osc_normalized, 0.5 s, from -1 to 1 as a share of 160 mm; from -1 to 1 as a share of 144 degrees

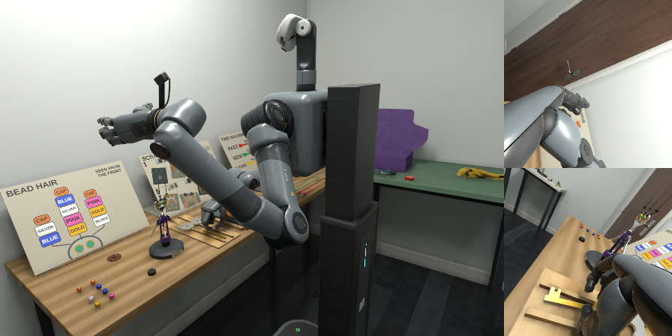R 345 173 830, -2 22 -98, 23 95 21, 8, tips 17 29 108, 25 63 109, 6 44 75, -13 40 67. L 283 492 1298, 88 -46 9, -47 -82 33, 96, tips 17 13 122, 29 -106 124, 6 -107 125, -18 -107 121. Base. Camera -451 915 1378, 60 -75 -28, -79 -62 -4

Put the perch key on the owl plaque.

[0.004, 0.001, -0.077, 0.002, 0.001, 0.000, 0.83, 0.000, 0.000, 0.000, 0.000, 0.000, 0.000, 0.000, 0.000, 0.000, 0.000, 0.000, 0.000, 0.000, 0.000, 0.000, 0.000, 0.000, 0.000, -1.00, 0.000, 0.000, 0.000, 0.000, 0.000, 0.000, 0.000, 0.000, 0.000, 0.000, 0.000, 0.000, 0.000, 0.000, 0.000]
